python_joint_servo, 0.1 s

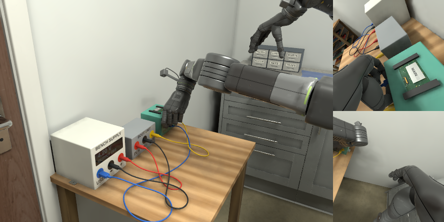R joints 127 29 -80 112 -94 98 -98, 434 -58 302, 0 0 -100, 100 0 0, 96, tips 15 -12 123, 21 106 124, 4 106 125, -13 107 122, -28 104 102. L joints 102 12 -114 50 84 -106 149, 613 232 34, 7 7 -100, 38 -92 -3, 6, tips 17 -33 107, 18 -61 109, 6 -45 63, -10 -43 56, -22 -41 51. Torso joints 207. Base. Camera -92 867 501, 69 -61 -39, -66 -75 1
right.servo_j([2.216, 0.511, -1.403, 1.955, -1.636, 1.710, -1.713])
right.gripper.move(0.096)
right.move_thumb(0.015, -0.012, 0.123)
right.move_index(0.021, 0.106, 0.124)
right.move_middle(0.004, 0.106, 0.125)
right.move_ring(-0.013, 0.107, 0.122)
right.move_little(-0.028, 0.104, 0.102)
left.servo_j([1.774, 0.206, -1.991, 0.881, 1.466, -1.848, 2.608])
left.gripper.move(0.006)
left.move_thumb(0.017, -0.033, 0.107)
left.move_index(0.018, -0.061, 0.109)
left.move_middle(0.006, -0.045, 0.063)
left.move_ring(-0.010, -0.043, 0.056)
left.move_little(-0.022, -0.041, 0.051)
torso.move(0.207)
base.move(0.000, 0.000, 0.000)

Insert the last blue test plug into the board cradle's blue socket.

right.servo_j([2.218, 0.511, -1.402, 1.958, -1.634, 1.712, -1.710])
left.servo_j([1.776, 0.216, -1.989, 0.904, 1.468, -1.852, 2.621])
left.gripper.move(0.010)
left.move_thumb(0.017, -0.029, 0.107)
left.move_index(0.017, -0.065, 0.108)
left.move_ring(-0.010, -0.042, 0.056)
left.move_little(-0.022, -0.041, 0.050)
